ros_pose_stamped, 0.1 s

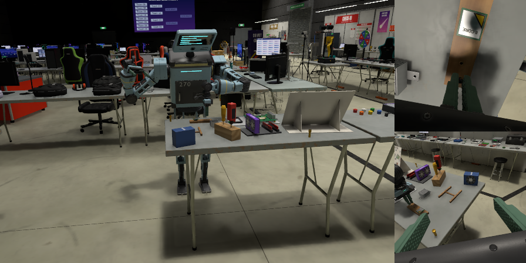R 319 -389 356, 78 51 -36, 59 -79 17, 110. L 424 82 60, 0 -1 -100, -100 3 0, 8. Base. Camera 2559 -238 611, -95 11 -30, 12 99 -2
right_pose: {position: {x: 0.3193, y: -0.3888, z: 0.3555}, orientation: {x: -0.766, y: -0.306, z: -0.555, w: 0.108}}
right_gripper: {position: 0.1100}
left_pose: {position: {x: 0.4235, y: 0.0821, z: 0.0599}, orientation: {x: 0.697, y: -0.717, z: 0.003, w: 0.002}}
left_gripper: {position: 0.0080}
base: {forward: 0.0000, left: 0.0000, turn_left: 0.000}

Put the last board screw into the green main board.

right_pose: {position: {x: 0.3191, y: -0.3881, z: 0.3558}, orientation: {x: -0.766, y: -0.306, z: -0.555, w: 0.108}}
left_pose: {position: {x: 0.4201, y: 0.1254, z: 0.0679}, orientation: {x: 0.697, y: -0.717, z: 0.003, w: 0.003}}
left_gripper: {position: 0.0000}
base: {forward: -0.0001, left: 0.0002, turn_left: 0.000}
